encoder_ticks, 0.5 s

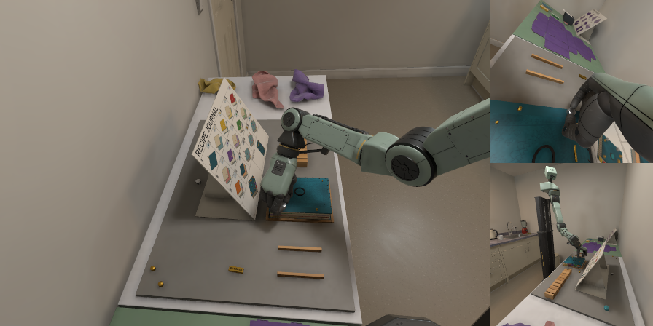R joints 43 29 55 37 -96 -107, 529 -263 54, 1 3 -100, 44 90 3, 5, tips 22 38 128, 24 71 131, 8 53 83, -13 50 74. Torso joints 828. Base. Camera 499 372 817, 15 -73 -67, -99 -12 -8
2542,2378,2669,2465,960,826,5,22,38,128,24,71,131,8,53,83,-13,50,74,828,0,0,2048

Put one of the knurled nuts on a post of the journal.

2555,2314,2767,2485,1026,971,1,23,40,128,25,68,129,8,53,83,-13,49,74,829,0,0,2048
